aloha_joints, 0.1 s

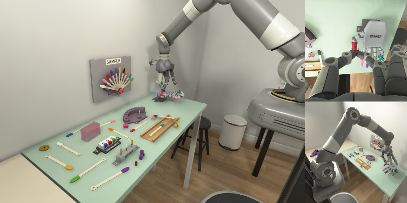R joints -20 43 -27 89 -2 61 56, 677 -20 129, 2 -12 -99, 15 -98 12, 0, tips 0 -12 175, 30 109 170, 0 10 177, -30 102 174. Torso joints 757. Camera 63 788 423, 61 -70 -37, -74 -67 6
[-0.347, 0.743, -0.471, 1.545, -0.032, 1.056, 0.972, 0.00, 0.000, -0.012, 0.175, 0.030, 0.109, 0.170, 0.000, 0.010, 0.177, -0.030, 0.102, 0.174, 0.757]

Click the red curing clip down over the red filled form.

[-0.341, 0.777, -0.461, 1.542, -0.006, 1.017, 0.986, 0.00, 0.000, 0.011, 0.163, 0.030, 0.109, 0.170, 0.000, -0.025, 0.156, -0.030, 0.108, 0.169, 0.757]
